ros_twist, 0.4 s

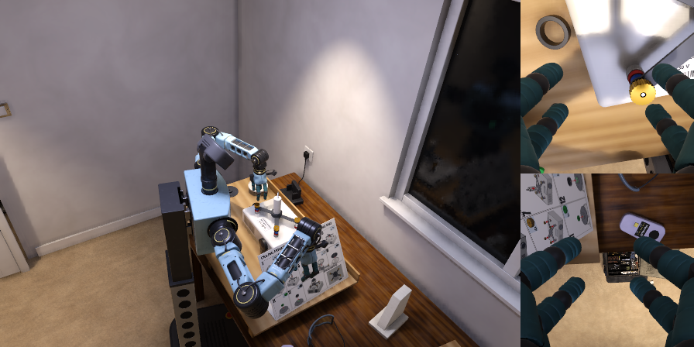R 335 -370 405, 0 0 -100, 20 -98 0, 38, tips 19 -27 131, 19 28 131, -19 27 131, -19 -27 131. L 342 270 270, 1 -1 -100, 2 -100 1, 67, tips 19 41 131, 19 -41 131, -19 -41 131, -19 41 131. Base. Camera -114 -1277 1607, 23 77 -60, 96 -27 3

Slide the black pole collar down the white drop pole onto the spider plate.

right_twist: {linear: {x: 0.000, y: 0.000, z: 0.000}, angular: {x: 0.00, y: 0.00, z: 0.00}}
right_gripper: {position: 0.039}
right_thumb: {thumb_x: 0.000, thumb_y: 0.000, thumb_z: 0.000}
right_index: {index_x: 0.000, index_y: 0.000, index_z: 0.000}
right_middle: {middle_x: 0.000, middle_y: 0.000, middle_z: 0.000}
right_ring: {ring_x: 0.000, ring_y: 0.000, ring_z: 0.000}
left_twist: {linear: {x: 0.033, y: 0.161, z: -0.098}, angular: {x: 0.00, y: 0.00, z: 1.84}}
left_gripper: {position: 0.066}
left_thumb: {thumb_x: 0.000, thumb_y: 0.000, thumb_z: 0.000}
left_index: {index_x: 0.000, index_y: 0.000, index_z: 0.000}
left_middle: {middle_x: 0.000, middle_y: 0.000, middle_z: 0.000}
left_ring: {ring_x: 0.000, ring_y: 0.000, ring_z: 0.000}
cmd_vel: {linear: {x: 0.000, y: 0.000}, angular: {z: 0.000}}
